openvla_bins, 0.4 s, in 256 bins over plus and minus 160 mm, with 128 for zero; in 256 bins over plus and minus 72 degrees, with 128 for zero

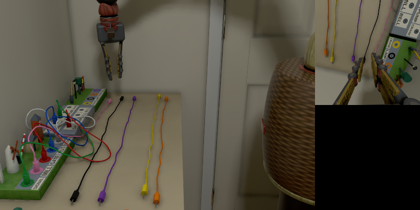R -156 -117 1144, 4 90 44, -98 12 -17, 21. Base. Camera 433, -1 -93 -36

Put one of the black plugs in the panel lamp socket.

134 164 174 129 149 136 41 128 128 128
